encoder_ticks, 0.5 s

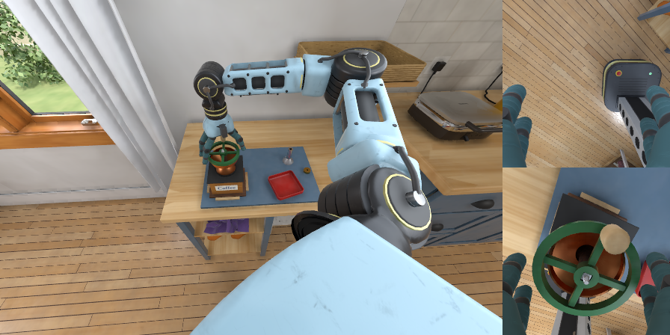R joints 113 62 -113 106 -80 85 -31, 462 -288 976, -1 0 -100, -32 -95 0, 112, tips 19 -66 131, 19 66 131, -19 66 131, -19 -67 131. L joints -56 84 77 128 -79 109 -56, 328 373 1045, 0 0 -100, 0 -100 0, 112, tips 19 66 131, 19 -66 131, -19 -66 131, -19 66 131. Torso joints 682. Base. Head -46 50. Camera 107 -55 1378, 45 -46 -76, -72 -70 0
3333,2756,764,3250,1136,3015,1700,112,19,-66,131,19,66,131,-19,66,131,-19,-67,131,1415,3005,2922,3504,1145,3283,1413,112,19,66,131,19,-66,131,-19,-66,131,-19,66,131,682,0,0,2048,1526,2614

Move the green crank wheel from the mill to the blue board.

3330,2757,764,3252,1132,3011,1701,109,19,-60,131,19,61,131,-19,61,131,-19,-62,131,1415,3005,2922,3504,1145,3283,1413,112,19,66,131,19,-66,131,-19,-66,131,-19,66,131,682,0,0,2048,1527,2614
